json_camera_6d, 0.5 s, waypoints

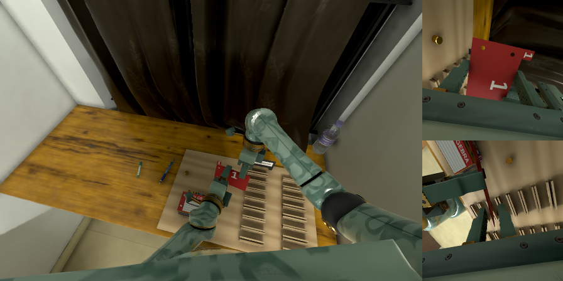R 114 113 659, -13 79 60, 39 -51 76, 20. L 55 134 687, 38 -46 80, 15 -82 -55, 75. Base. Camera 1541, 0 -60 -80
{"right": {"position": [0.114, 0.113, 0.659], "rotation": [-0.909, -0.336, 0.246, 0.395, -0.511, 0.764], "gripper": 0.020}, "left": {"position": [0.055, 0.134, 0.687], "rotation": [-0.912, -0.327, 0.246, 0.148, -0.825, -0.546], "gripper": 0.075}, "base": [0.000, 0.000, 0.000]}

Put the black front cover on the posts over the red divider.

{"right": {"position": [0.182, 0.082, 0.715], "rotation": [-0.945, -0.266, 0.188, 0.320, -0.652, 0.687], "gripper": 0.020}, "left": {"position": [0.021, 0.162, 0.696], "rotation": [-0.933, -0.272, 0.234, 0.224, -0.951, -0.213], "gripper": 0.072}, "base": [0.000, 0.000, 0.000]}
